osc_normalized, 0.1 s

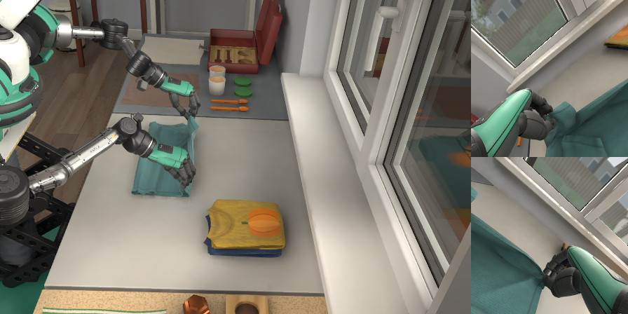R 570 -171 53, 25 0 -97, 97 1 25, 0, tips 17 43 123, 22 58 126, 4 54 125, -12 51 122, -28 53 109. L 570 89 103, 25 -1 -97, -97 0 -25, 0, tips 16 -44 123, 21 -58 126, 4 -55 125, -13 -51 122, -28 -53 109. Base. Camera 649 -1189 870, 5 81 -58, 100 -2 6

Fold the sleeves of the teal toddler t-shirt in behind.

[-0.016, -0.003, -0.004, 0.010, -0.039, 0.000, 1.00, 0.000, 0.000, 0.000, 0.000, 0.000, 0.000, 0.000, 0.000, 0.000, 0.000, 0.000, 0.000, 0.000, 0.000, 0.000, -0.050, -0.004, -0.015, -0.003, -0.028, 0.000, 1.00, 0.000, 0.000, 0.000, 0.000, 0.000, 0.000, 0.000, 0.000, 0.000, 0.000, 0.000, 0.000, 0.000, 0.000, 0.000, 0.000, 0.000, 0.000]
